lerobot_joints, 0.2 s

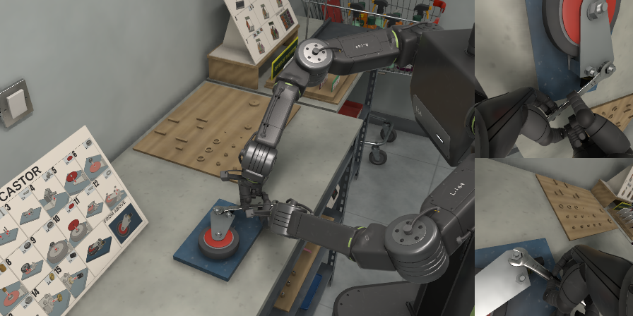R joints 90 -2 -120 61 92 -81 156, 568 -7 53, 9 27 -96, -1 -96 -27, 3, tips 15 27 90, 15 47 91, 6 37 53, -8 35 48, -18 34 43. L joints 67 36 -97 86 -57 32 -67, 517 -15 65, 6 -100 0, 0 0 100, 21, tips 12 -21 105, 20 -55 105, 5 -55 105, -9 -34 57, -18 -33 50. Torso joints 771. Base. Camera 709 924 938, -10 -79 -61, -99 13 0
{"right_j1.pos": 90.4, "right_j2.pos": -2.1, "right_j3.pos": -120.2, "right_j4.pos": 60.5, "right_j5.pos": 91.9, "right_j6.pos": -81.0, "right_j7.pos": 155.8, "right_grip.pos": 3, "right_thumb_x.pos": 14.6, "right_thumb_y.pos": 27.1, "right_thumb_z.pos": 90.3, "right_index_x.pos": 15.5, "right_index_y.pos": 47.4, "right_index_z.pos": 91.2, "right_middle_x.pos": 5.7, "right_middle_y.pos": 37.4, "right_middle_z.pos": 52.8, "right_ring_x.pos": -8.3, "right_ring_y.pos": 34.5, "right_ring_z.pos": 47.5, "right_little_x.pos": -18.0, "right_little_y.pos": 34.1, "right_little_z.pos": 43.1, "left_j1.pos": 67.5, "left_j2.pos": 35.5, "left_j3.pos": -96.8, "left_j4.pos": 86.4, "left_j5.pos": -56.6, "left_j6.pos": 31.8, "left_j7.pos": -67.4, "left_grip.pos": 26, "left_thumb_x.pos": 12.2, "left_thumb_y.pos": -21.4, "left_thumb_z.pos": 104.9, "left_index_x.pos": 20.3, "left_index_y.pos": -55.0, "left_index_z.pos": 104.9, "left_middle_x.pos": 5.5, "left_middle_y.pos": -54.7, "left_middle_z.pos": 105.3, "left_ring_x.pos": -8.9, "left_ring_y.pos": -33.9, "left_ring_z.pos": 57.3, "left_little_x.pos": -18.1, "left_little_y.pos": -33.1, "left_little_z.pos": 49.8, "t1.pos": 771.1, "forward.pos": 0.0, "left.pos": 0.0, "turn_left.pos": 0.0}

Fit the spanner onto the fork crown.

{"right_j1.pos": 90.4, "right_j2.pos": -2.1, "right_j3.pos": -120.3, "right_j4.pos": 60.6, "right_j5.pos": 91.8, "right_j6.pos": -81.0, "right_j7.pos": 156.0, "right_grip.pos": 0, "right_thumb_x.pos": 15.6, "right_thumb_y.pos": 33.9, "right_thumb_z.pos": 87.7, "right_index_x.pos": 16.5, "right_index_y.pos": 40.8, "right_index_z.pos": 87.7, "right_middle_x.pos": 5.7, "right_middle_y.pos": 37.5, "right_middle_z.pos": 52.7, "right_ring_x.pos": -8.4, "right_ring_y.pos": 34.7, "right_ring_z.pos": 47.3, "right_little_x.pos": -17.8, "right_little_y.pos": 34.1, "right_little_z.pos": 43.2, "left_j1.pos": 66.4, "left_j2.pos": 37.1, "left_j3.pos": -95.9, "left_j4.pos": 86.5, "left_j5.pos": -55.9, "left_j6.pos": 32.8, "left_j7.pos": -69.3, "left_grip.pos": 18, "left_thumb_x.pos": 13.2, "left_thumb_y.pos": -27.4, "left_thumb_z.pos": 103.9, "left_index_x.pos": 19.8, "left_index_y.pos": -54.4, "left_index_z.pos": 104.9, "left_middle_x.pos": 5.5, "left_middle_y.pos": -52.7, "left_middle_z.pos": 104.3, "left_ring_x.pos": -7.9, "left_ring_y.pos": -33.9, "left_ring_z.pos": 55.7, "left_little_x.pos": -18.1, "left_little_y.pos": -33.3, "left_little_z.pos": 49.5, "t1.pos": 771.1, "forward.pos": 0.0, "left.pos": 0.1, "turn_left.pos": 0.0}
